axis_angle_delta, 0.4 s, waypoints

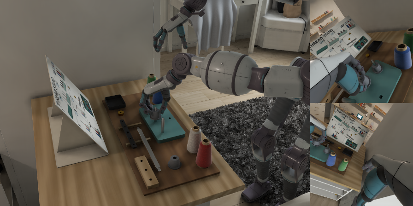R 437 -483 203, 1 0 -100, 92 -39 1, 119, tips 21 -14 152, 30 130 154, 6 130 155. L 724 -218 88, 0 0 -100, -76 65 0, 24, tips 21 -35 153, 34 -80 155, 9 -79 154. Camera 1340 646 807, -49 -68 -54, -81 58 0

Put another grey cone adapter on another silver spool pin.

right position: 0.0 0.0 0.0; rotation: 0.31 -0.13 0.94 0.9; thumb: 0.0 0.0 0.0; index: 0.0 0.0 0.0; middle: 0.0 0.0 0.0
left position: 0.0 0.0 -2.4; rotation: -0.56 -0.81 0.17 0.2; gripper: 0.9; thumb: 0.1 -0.9 -0.2; index: -0.1 0.6 -0.1; middle: 0.0 0.3 -0.1
